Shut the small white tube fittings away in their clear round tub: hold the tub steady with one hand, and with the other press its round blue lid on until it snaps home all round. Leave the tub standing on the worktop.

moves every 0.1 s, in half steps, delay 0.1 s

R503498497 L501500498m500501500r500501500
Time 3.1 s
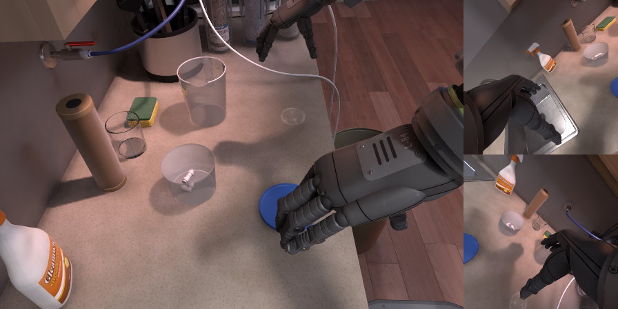C546 R520588400500600500400500505080t513490603i518589604m503590605r489590602l476588586e611540434 L520569294500600500600500494080t513510603i518411604m503410605r489410602l476412586e574517222

R512510499t500506501i500494501m500494500r500494500l500496502 L506512507t500494501i500506501m500506500r500506500l500504502
R527532499500498500500t500511501i500489501m500488500r500488500l500491504 L509534520t500489501i500511501m500512500r500512500l500509504
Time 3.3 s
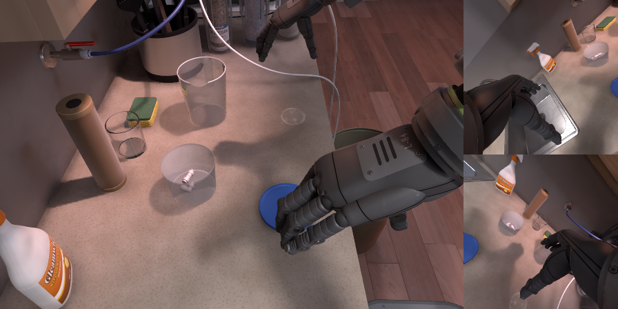C546 R520588400500600500400500505080t513490603i518589604m503589605r489590602l476588586e611540434 L520569294500600500600500494080t513510603i518411604m503411605r489411602l476412586e574517222

R544558503500496500500t500511501i500488501m500488500r500488500 L514562540500502500500t500488501i500512501m500512500r500512500
R562580507500494500500t500512500i500489500m500488500r500489500l500495502 L518588555500504500500t500488500i500511500m500512500r500512500l500505502
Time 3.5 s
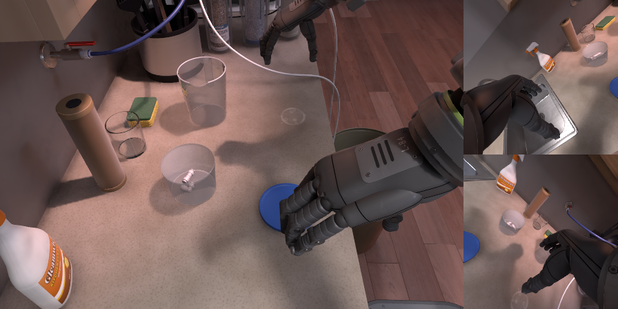C546 R522590400500600500400500505070t513498605i518580606m503581605r490581602l476582589e611542435 L521571295500600500600500494070t513502605i518420606m503419605r490419602l476418589e573517223

R566588502500492500500t500504500i500499500m500499500r500495500l501495502e542638537 L520598563t500496500i500501500m500501500r500505500l501505502e454502563
R561586497500492500500t501516500i500493500m500496500r500495500l501494502e544582520 L522596561500504500500t500484500i500508500m500504500r500505500l501507502e455502567
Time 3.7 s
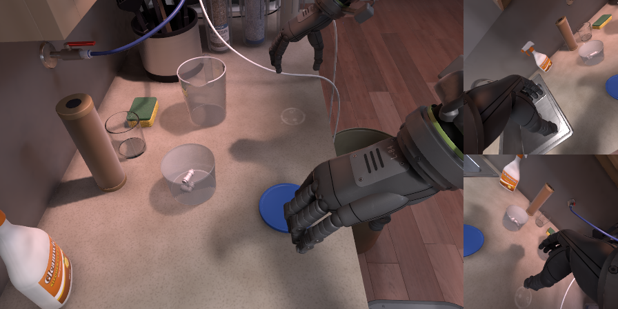C546 R527596401500600500400500504058t513504605i518574606m503575605r490575602l476579590e615549438 L522578300500600500600500493057t513496605i518426606m503426605r490426602l476421590e571517227

R551576491500492500500t500503500i500497500m500496500 L520586555t500497500i500503500m500504500
R545570489502494500500r500497500l500497501 L518580547502504501500l500503501
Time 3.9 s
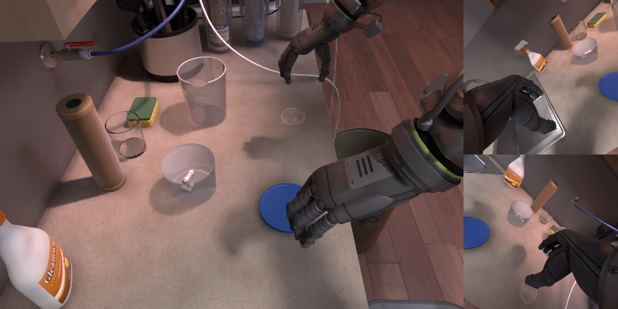C546 R531603401500600500400500501051t513510605i518572606m503575605r490573602l477575591e618560441 L523586305500600499600500493050t513490605i518428606m503426605r490427602l477426591e567518232

R530570472500494500500t500506499i500496500m500497500 L520592553
R507574455500492500500t500498500i500500499m500499500 L522604562502504500500
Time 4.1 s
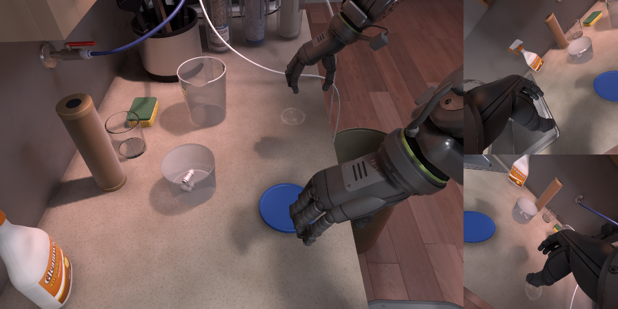C546 R534609400500600500400500500049t513509605i518571606m503571605r490571602l477573592e621557440 L524592309500600500600500492049t513491605i518429606m503429605r490429602l477427592e564518237

R477572436500492498500t500498500e432688509 L522610571500504500500
R452562424500492498500i500502500e400736488 L520608571500504500500e432562588
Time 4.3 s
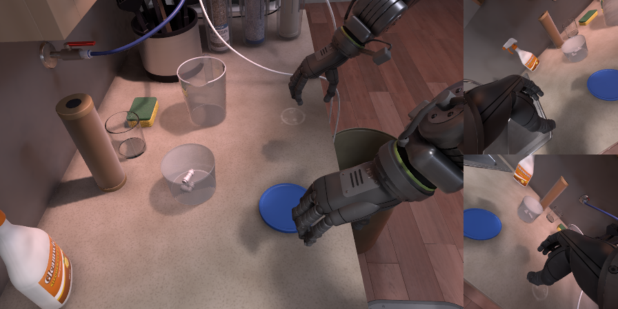C546 R535614396500600500400500497046t513511605i518569605m503571605r490571602l477573592e621559441 L526600314500600500600500491050t513492605i518429606m503429605r490429602l477427592e559520243

R433556408500494498500e377726463 L520608569500504500500
R423550392500492500500e363668442 L524610568502504500500
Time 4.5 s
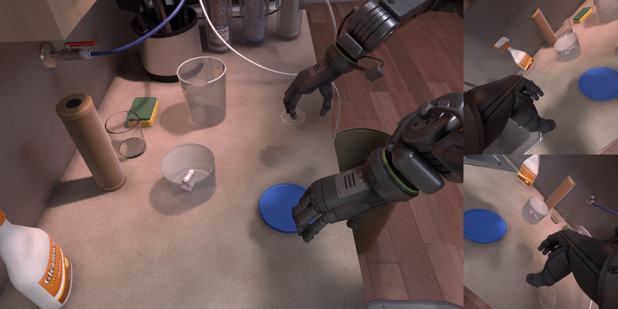C546 R531620392500600500400500496049t513509605i518571605m503571605r490571602l477573592e615576441 L527609320500600499599500490050t513492605i518429606m503430605r490429602l477427592e554523251

R421556386502492501500e371606438 L524618562502504500500e441596585
R427568393502490501500e389560444 L523624558502504501500e444614578
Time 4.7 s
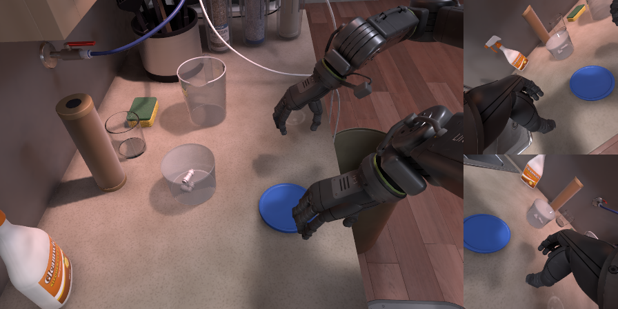C546 R525624384501600499400501494050t513508605i518571605m503571605r490571602l477573592e605592438 L529617325500600499599500489050t513492605i518429606m503430605r490429602l477427592e550529257

R445580421e422528460 L518622545e451612566
R467586453e461518477 L512612530
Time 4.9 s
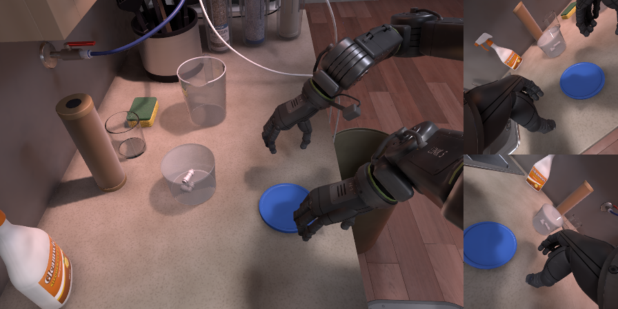C546 R519629376501600500400501492050t513508605i518571605m503571605r490571602l477573592e595598433 L530627329500600499599499488050t513492605i518429606m503430605r490429602l477427592e545537264

R486572479 L508584515
R500546492
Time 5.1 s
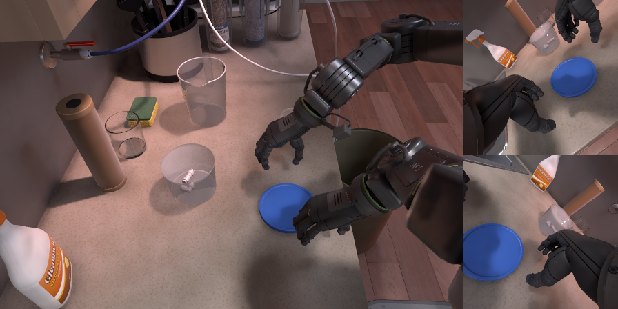C546 R516636372501600501400501491050t513508605i518571605m503571605r490571602l477573592e590600430 L531636332500600500599500488050t513492605i518429606m503430605r490429602l477427592e542545269

hold
R503506497 L503506495
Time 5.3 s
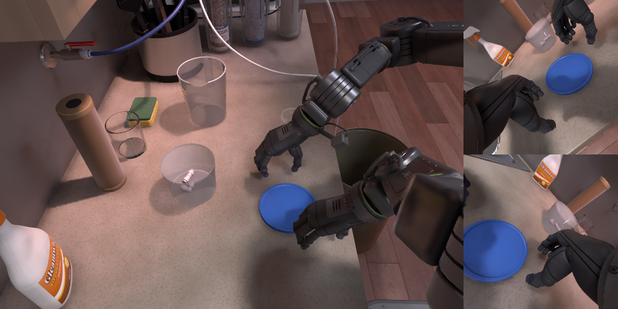C546 R516640372501600500400501491050t513508605i518571605m503571605r490571602l477573592e590601430 L531640333500600500599500487050t513492605i518429606m503430605r490429602l477427592e541549271

hold
hold
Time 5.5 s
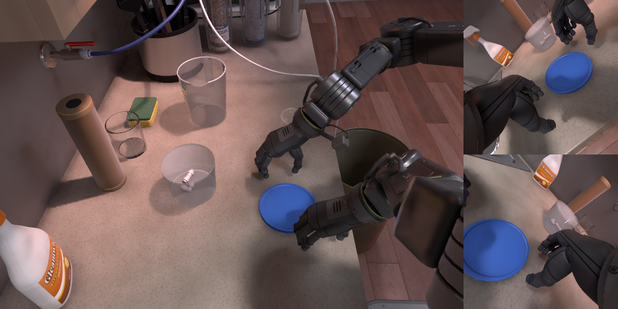C546 R516640371500600500400500491050t513508605i518571605m503571605r490571602l477573592e590601430 L531640332500600500599500487050t513492605i518429606m503430605r490429602l477427592e541550271

hold
hold
hold
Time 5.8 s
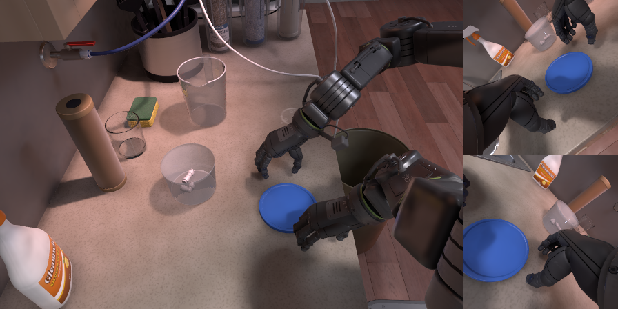C546 R516640372500600500400500491050t513508605i518571605m503571605r490571602l477573592e590601430 L531640332500600500599500487050t513492605i518429606m503430605r490429602l477427592e540550271

R503496497 L503496495
hold
hold
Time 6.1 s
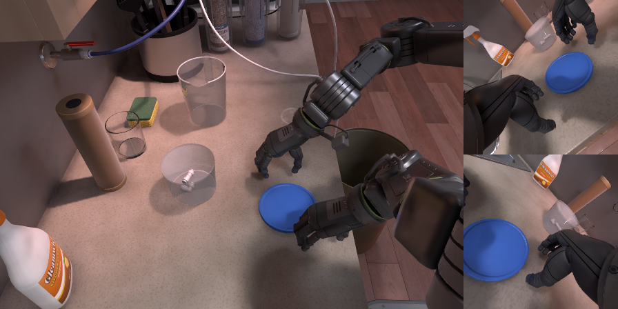C546 R516640372500600500400500491050t513508605i518571605m503571605r490571602l477573592e590601430 L531640332500600500599500487050t513492605i518429606m503430605r490429602l477427592e540550271

hold
R501500498 L502502500
R501516496 L500516500
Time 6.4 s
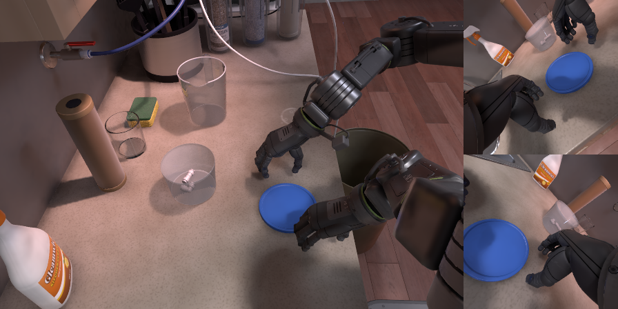C546 R516640371500600500400500491050t513508605i518571605m503571605r490571602l477573592e590601430 L531640332500600500599500487050t513492605i518429606m503430605r490429602l477427592e541550271

R500532494 L500532502e490538502
R502540491500498500500 L499538504e487550499
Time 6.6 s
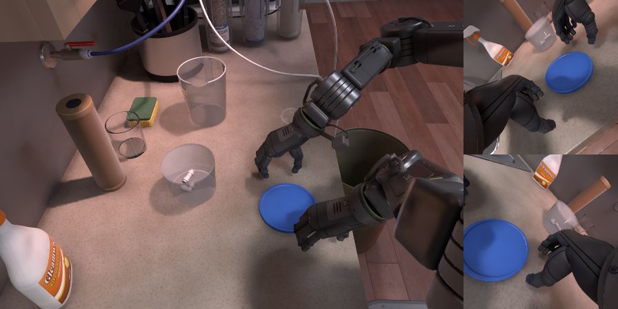C546 R516640371500600500400500491050t513508605i518571605m503571605r490571602l477573592e590601430 L531641332500600500599500487050t513492605i518429606m503430605r490429602l477427592e540550271

R503538487 L499536504e487554497
R504528484 L498526509
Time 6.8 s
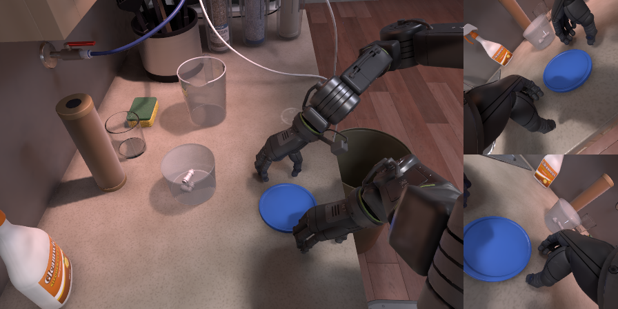C546 R516644371500600500400500491050t513508605i518571605m503571605r490571602l477573592e590603429 L531644333500600500599500488050t513492605i518429606m503430605r490429602l477427592e540554271

R506518482 L499518511
R506510482 L500510515
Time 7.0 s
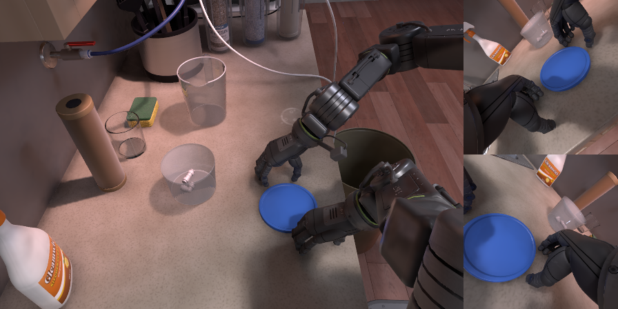C546 R516646370500600500401500490050t513508605i518571605m503571605r490571602l477573592e590604429 L531646333500600500599500487050t513492605i518429606m503430605r490429602l477427592e539557271

R508506482 L500506515e497524505
R504506484 L499506513m500499500
